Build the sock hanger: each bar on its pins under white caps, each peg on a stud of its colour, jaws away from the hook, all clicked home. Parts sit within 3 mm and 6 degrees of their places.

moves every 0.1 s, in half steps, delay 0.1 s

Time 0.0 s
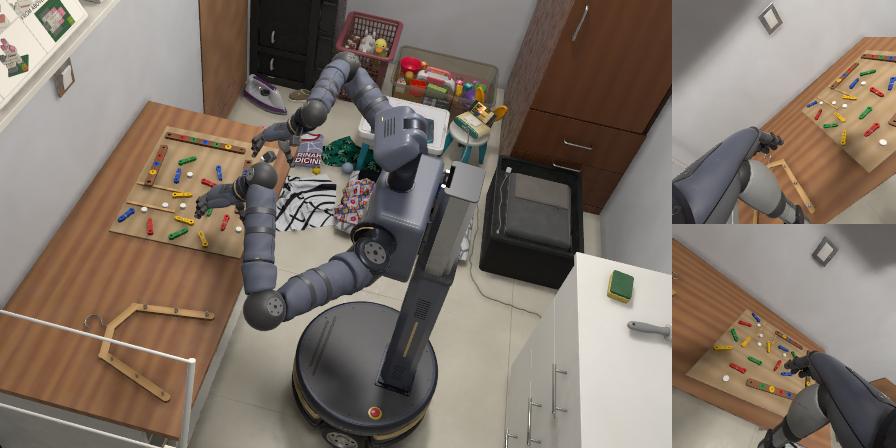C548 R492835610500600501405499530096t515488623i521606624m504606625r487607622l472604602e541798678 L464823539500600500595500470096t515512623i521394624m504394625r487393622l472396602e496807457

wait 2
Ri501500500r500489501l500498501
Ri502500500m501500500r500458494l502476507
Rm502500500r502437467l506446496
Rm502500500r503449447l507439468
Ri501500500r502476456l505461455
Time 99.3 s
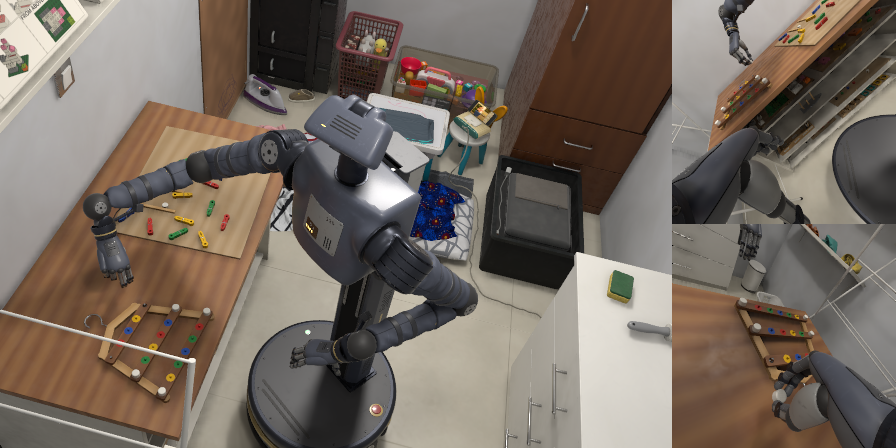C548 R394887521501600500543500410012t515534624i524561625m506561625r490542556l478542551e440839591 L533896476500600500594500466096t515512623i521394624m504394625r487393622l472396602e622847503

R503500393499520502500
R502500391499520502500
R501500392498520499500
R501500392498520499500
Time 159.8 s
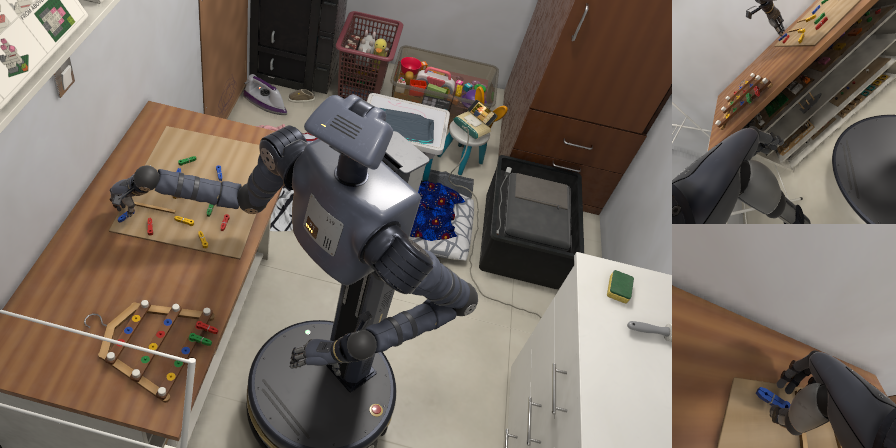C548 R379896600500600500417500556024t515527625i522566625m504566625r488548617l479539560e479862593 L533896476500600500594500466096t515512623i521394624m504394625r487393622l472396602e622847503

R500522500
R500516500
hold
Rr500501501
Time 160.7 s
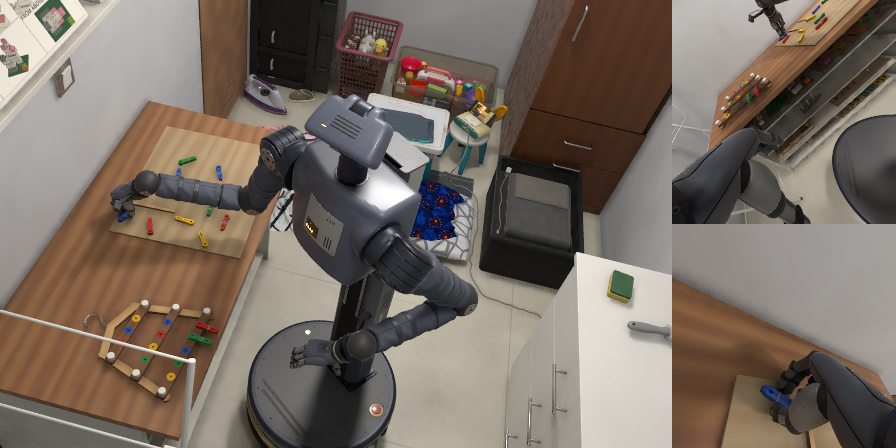C548 R379899600500600501417500556017t515532624i522564625m504564625r489548616l479539560e479862592 L533896476500600500594500466096t515512623i521394624m504394625r487393622l472396602e622847503

Ri500497500m500497500r500503502
Rt499502500i500497500m500496500r499502502
Rt499503500i500496500m500495499r499501502
Rt499503499i500496499m500495499r499501501
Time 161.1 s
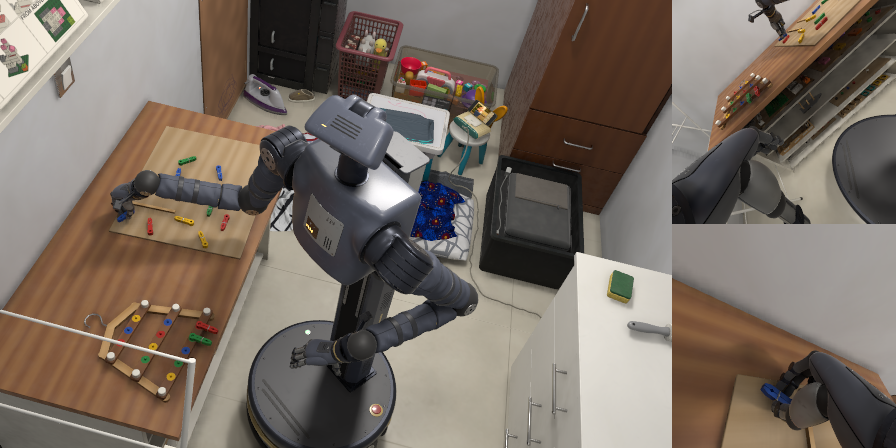C548 R379899600500600501417500556012t515534625i522561625m504560625r488548616l479539560e479862592 L533896476500600500594500466096t515512623i521394624m504394625r487393622l472396602e622847503

Rt499504499i500495499m501495498
Rt499502499i500494498m501495498r500502502
Rr500502502
Ri499494498
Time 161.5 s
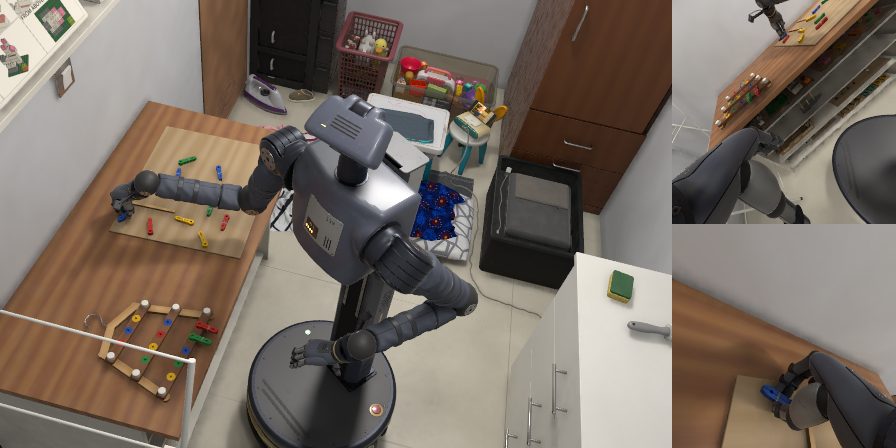C548 R379899600500600501417500556011t514532625i522558624m504558625r488547616l479539560e479862592 L533896476500600500594500466096t515512623i521394624m504394625r487393622l472396602e622847503

Rt500504499r500503502
hold
hold
R500492500
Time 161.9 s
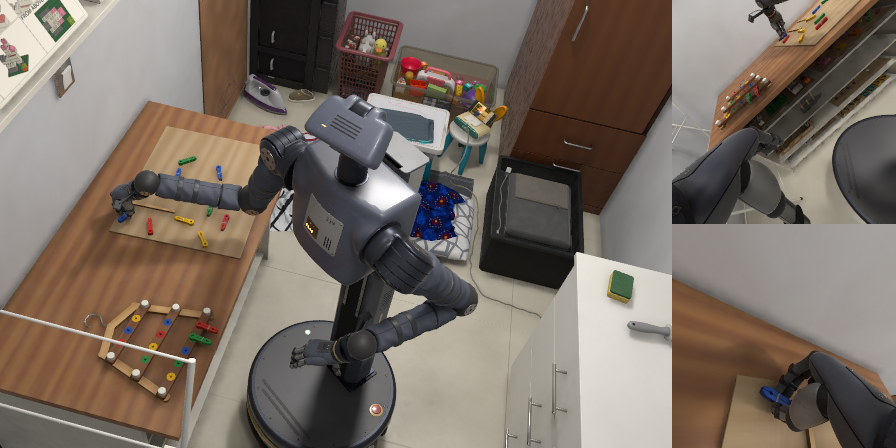C548 R379899600500600501417500556011t514532625i521557624m504558624r489547616l479539560e479862592 L533896476500600500594500466096t515512623i521394624m504394625r487393622l472396602e622847503

R503478497498498499500
R506454487500494500500t501504500r500500499
R516438474500488500500t502506499r500499499e505496517
R529450447500478500500t503509498r500499498
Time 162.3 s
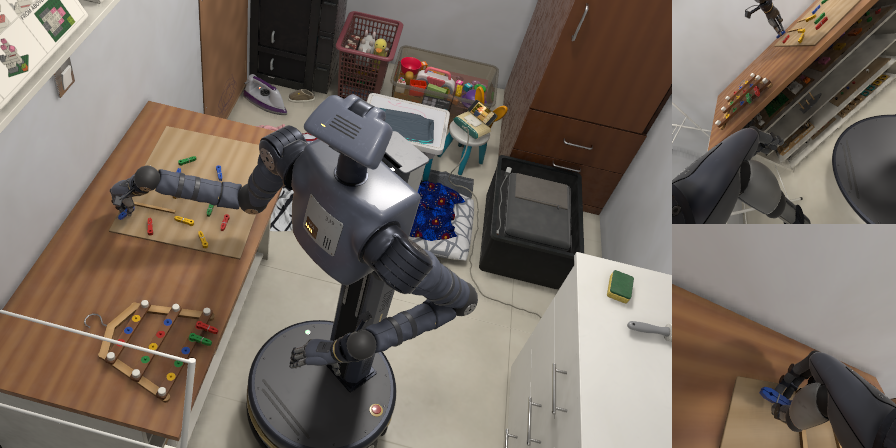C548 R381888596500600500414500551011t515531625i521556624m504557624r489548616l479539560e479862594 L533896476500600500594500466096t515512623i521394624m504394625r487393622l472396602e622847503

R544474422500466500500t503511497r500499500
R550492411498460499500t502512496
R552498410498460499500t501512496r500500501
R552500410500460500500
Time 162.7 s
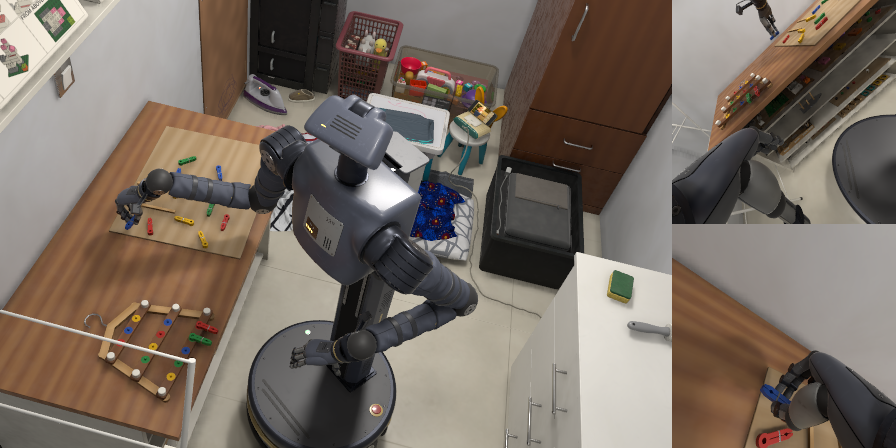C548 R391886579500600500404500527010t516533625i521558624m504557624r489547616l479539560e488863595 L533896476500600500594500466096t515512623i521394624m504394625r487393622l472396602e622847503

R551500408500460500500
R551500408498460499500e527498507
R551502410498462499500e522498510
R551502410498460499500
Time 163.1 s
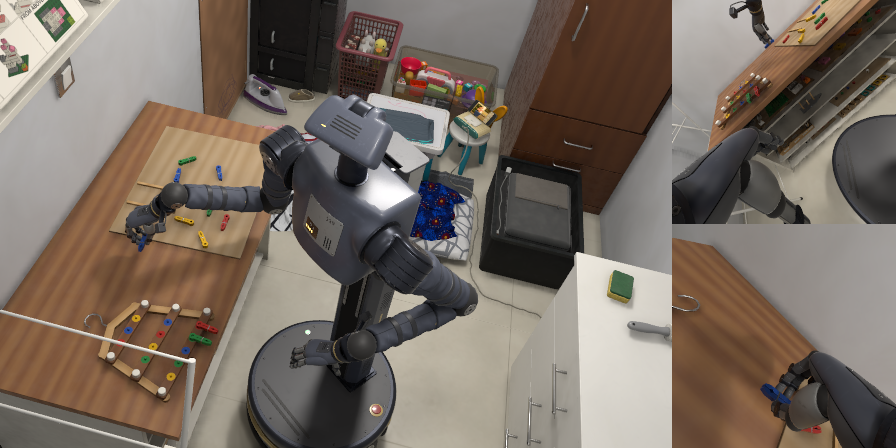C548 R403887559500600500400500497010t516533624i521558625m504558624r489547616l479539560e495863596 L533896476500600500594500466096t515512623i521394624m504394625r487393622l472396602e622847503

R551500410500460500500
R551500410500460500500
R551500410498460499500
R552500410498460499500
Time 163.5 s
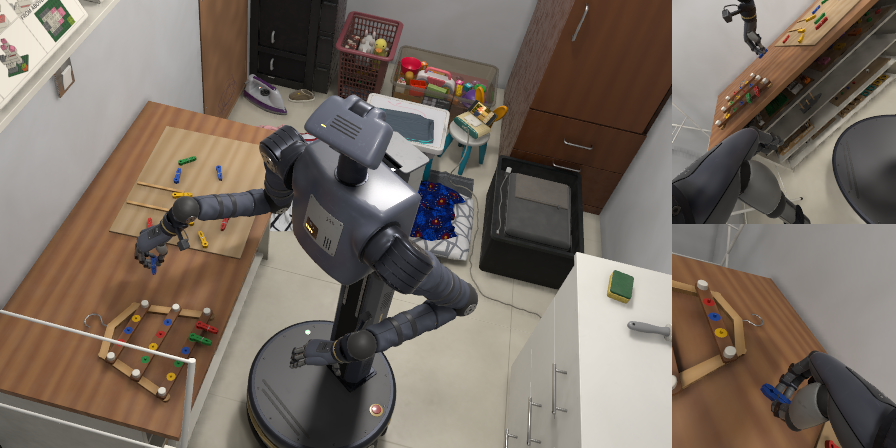C548 R414887539500600500406500467010t516533624i521558625m504558624r489547616l479539560e496864596 L533896476500600500594500466096t515512623i521394624m504394625r487393622l472396602e622847503

R550500411500462500500
R550500411501462498500
R551500410499460497500
R551500410498460499500
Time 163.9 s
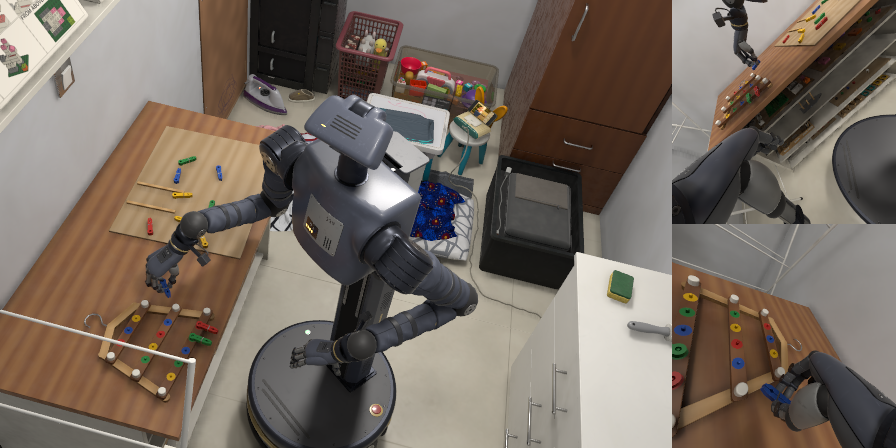C548 R428887517500600500422500437010t516533624i521558625m504558624r489547616l479539560e493865593 L533896476500600500594500466096t515512623i521394624m504394625r487393622l472396602e622847503

R551500410498460499500
R551500410498460499500
R551500410498460499500
R552500410498462499500
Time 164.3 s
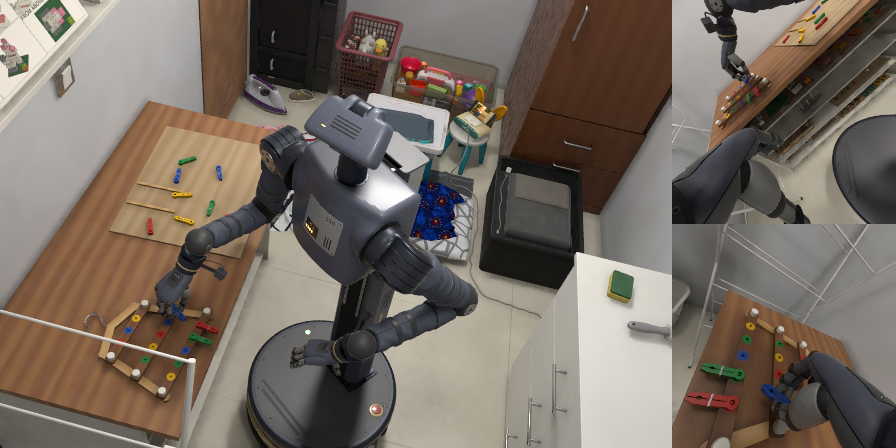C548 R438887500500600500442500419010t516533624i521558625m504558624r489547616l479539560e487866585 L533896476500600500594500466096t515512623i521394624m504394625r487393622l472396602e622847503

R550502411500462500500
R545506418500464500500
R539512431498470499500
R525518458498482499500
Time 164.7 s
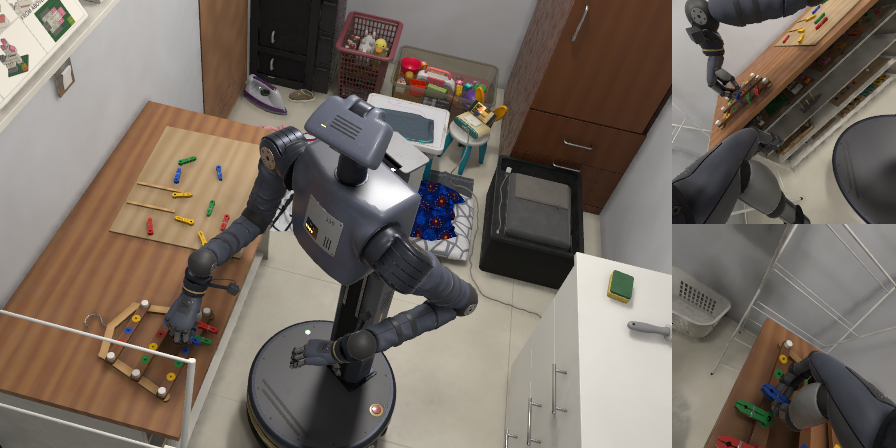C548 R448888482500600500465500406010t516533624i521558625m504558624r489547616l479539560e482867575 L533896476500600500594500466096t515512623i521394624m504394625r487393622l472396602e622847503

R510520482498492499500
R503514497
hold
hold
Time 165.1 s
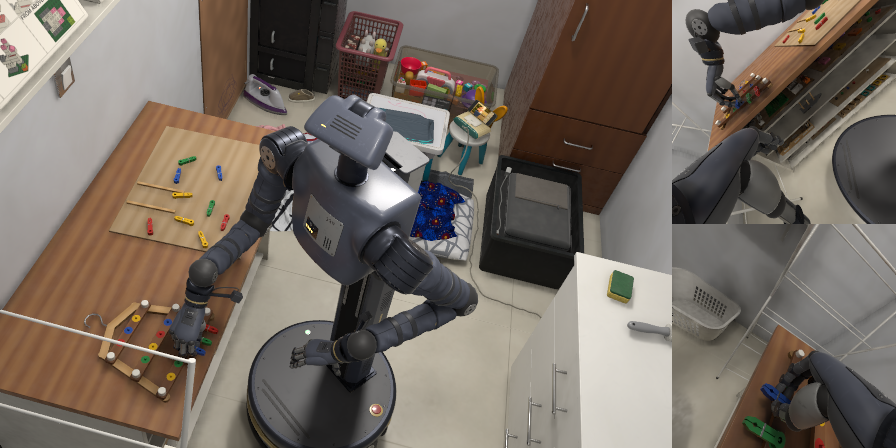C548 R450891480500600499469500405010t516533624i521558625m504558624r489547616l479539560e482867574 L533896476500600500594500466096t515512623i521394624m504394625r487393622l472396602e622847503

hold
R497502501500492500500
R496504501502484501500
R496504499
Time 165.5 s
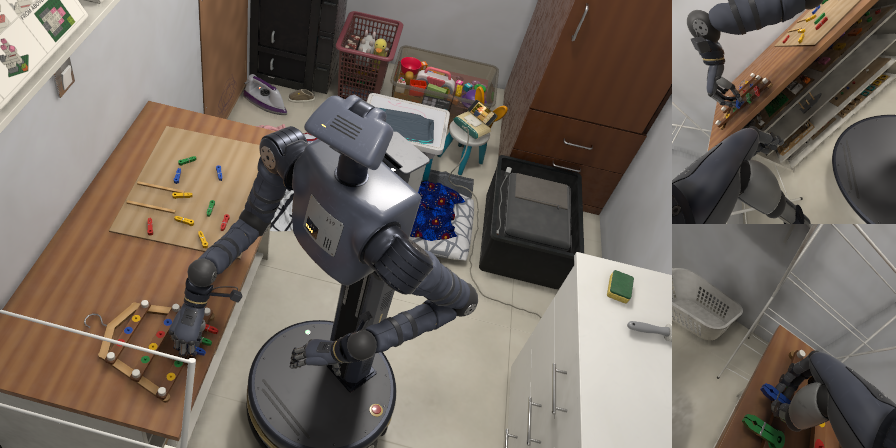C548 R449892480500600500476500403010t516533624i521558625m504558624r489547616l479539560e480867575 L533896476500600500594500466096t515512623i521394624m504394625r487393622l472396602e622847503

R498508499
R501522503
R501530503501500498500
R501534504t498501500r500502501e512502502
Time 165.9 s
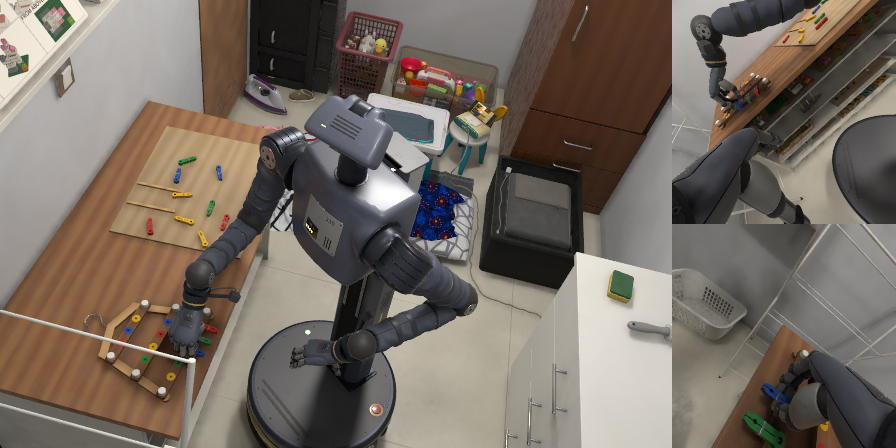C548 R449894479500600499476499403010t517533624i521558624m504557624r489545614l479539560e480867575 L533896476500600500594500466096t515512623i521394624m504394625r487393622l472396602e622847503

R501536509505500498500t497502500i500496499r499504503
R500534511t496504500r499505503
R500530511t496506499r499505503
R502530511t497509498
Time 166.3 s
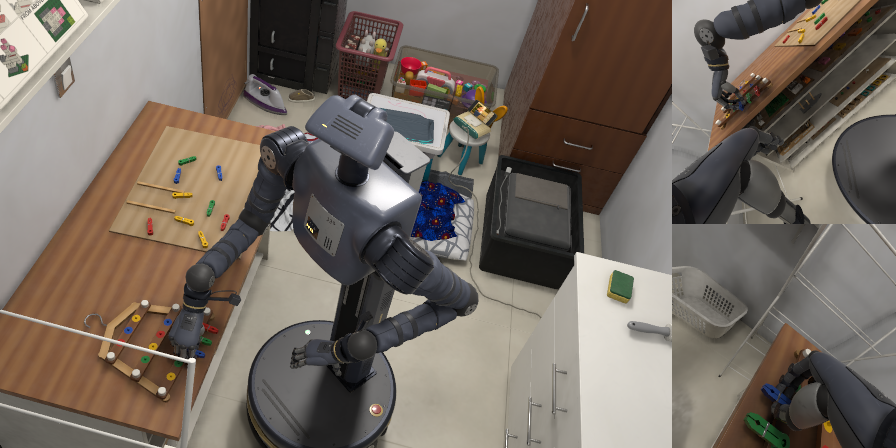C548 R449896479499600500476500403010t514531626i521557624m504556623r489544612l479539560e481867575 L533896476500600500594500466096t515512623i521394624m504394625r487393622l472396602e622847503

R500526511t498511497
R500516506
R501506504501500496500
R499504504
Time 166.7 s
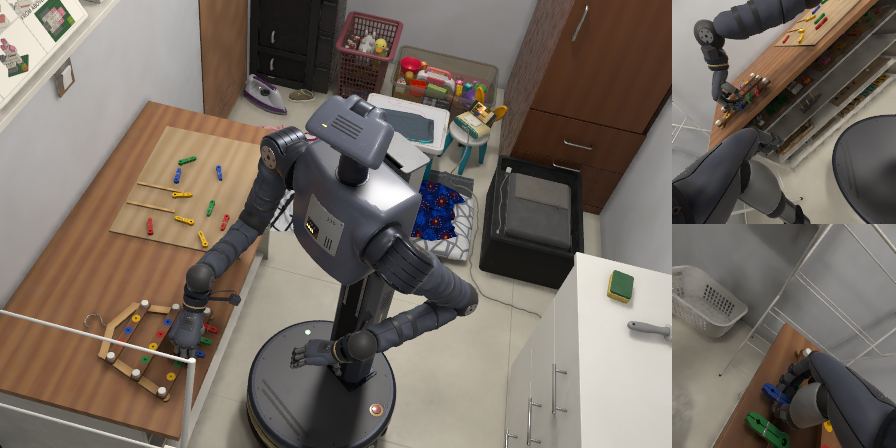C548 R449896479499600501476501403010t513533625i521558625m504557623r489545613l479539560e481867575 L533896476500600500594500466096t515512623i521394624m504394625r487393622l472396602e622847503

Rt503503499r500501501
Rt504502498r500500501
Rt504501498
Rt503496499i500503500m500503500r500502502
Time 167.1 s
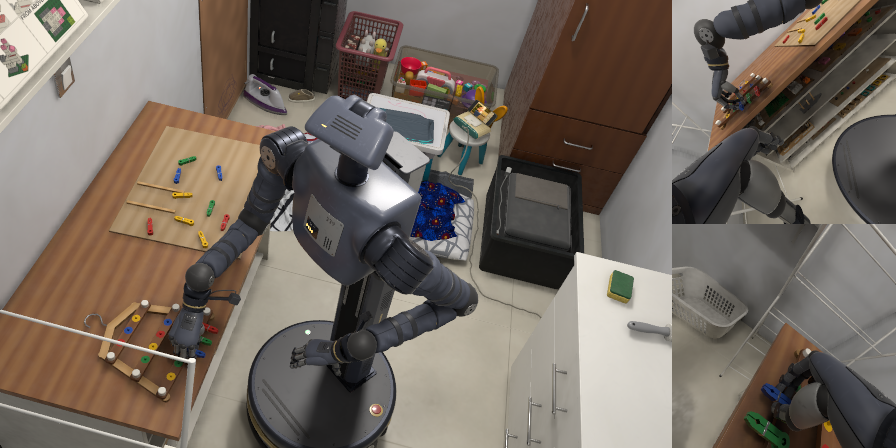C548 R449896479500600500476500403011t516531624i521558625m504557623r489544613l479539560e481867575 L533896476500600500594500466096t515512623i521394624m504394625r487393622l472396602e622847503

Rt502493500i499503500r500504503
R501506504t500489501m501503500r500505503
Rt498492501i499503500m501503500r499505503
Rt497497501i500503500m500503500r499505503
